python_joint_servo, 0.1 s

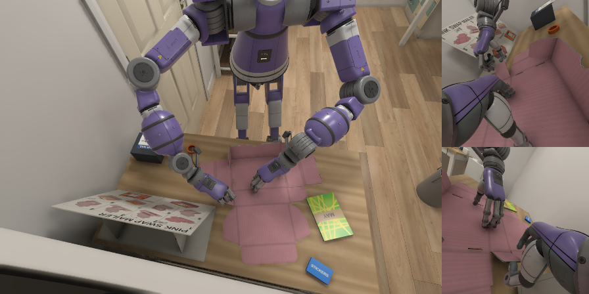R joints 103 46 -126 76 -7 22 83, 540 -194 44, 10 16 -98, 51 84 19, 19, tips 19 24 104, 17 73 108, 6 44 74, -10 40 66. L joints 64 25 -69 87 59 -50 -18, 470 -26 16, 2 -1 -100, -37 93 -2, 96, tips 15 12 123, 21 -104 125, 4 -103 125, -13 -107 122. Torso joints 478. Base. Camera 813 -128 828, -53 -8 -84, 1 99 -10
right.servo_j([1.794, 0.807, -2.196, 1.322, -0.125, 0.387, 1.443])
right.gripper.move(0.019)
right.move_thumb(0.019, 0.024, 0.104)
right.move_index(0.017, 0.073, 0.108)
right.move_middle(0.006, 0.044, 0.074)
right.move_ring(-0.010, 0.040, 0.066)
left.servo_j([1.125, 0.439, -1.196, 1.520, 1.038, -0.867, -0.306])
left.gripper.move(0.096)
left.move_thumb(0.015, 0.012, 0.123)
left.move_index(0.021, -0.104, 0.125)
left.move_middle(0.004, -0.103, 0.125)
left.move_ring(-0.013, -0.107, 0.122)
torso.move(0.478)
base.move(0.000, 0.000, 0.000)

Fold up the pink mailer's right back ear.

right.servo_j([1.669, 0.807, -2.110, 1.195, -0.102, 0.463, 1.353])
right.gripper.move(0.015)
right.move_thumb(0.025, 0.028, 0.105)
right.move_index(0.016, 0.073, 0.108)
right.move_ring(-0.010, 0.041, 0.066)
left.servo_j([1.137, 0.409, -1.222, 1.468, 1.037, -0.912, -0.307])
left.move_index(0.021, -0.106, 0.124)
left.move_middle(0.005, -0.106, 0.127)
torso.move(0.476)
